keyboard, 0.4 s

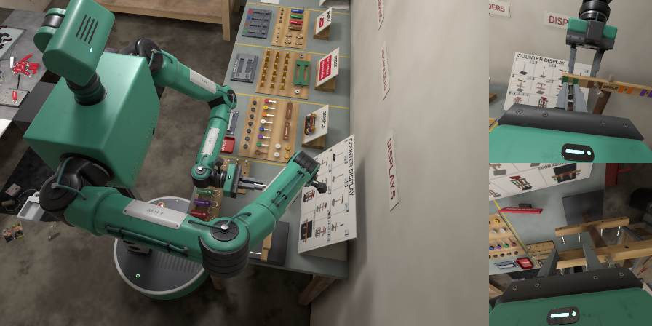R 132 1014 490, -20 98 3, -16 0 -99, 50. L 61 1022 533, 98 -1 -17, -17 0 -98, 9. Base. Camera 1299, 1 85 52, 100 -1 0

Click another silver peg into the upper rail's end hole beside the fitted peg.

R> a1 i1 L> d4 s1 x9
